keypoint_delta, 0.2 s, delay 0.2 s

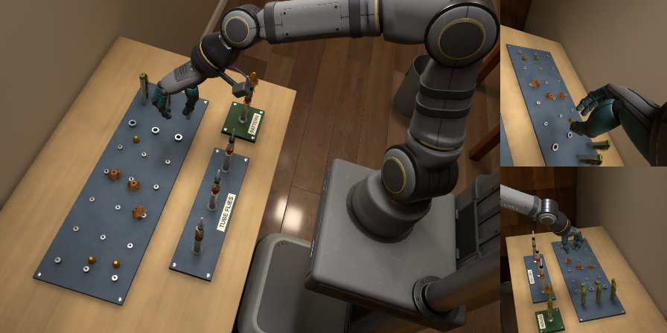R -37 633 513, 0 100 0, -98 0 -19, 20, tips 12 23 105, 20 56 105, 6 56 105. Base. Camera 802, 14 84 53, 99 -16 0

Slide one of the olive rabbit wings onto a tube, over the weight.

R469523611504501503495501501i500501500m500500500 B500500500
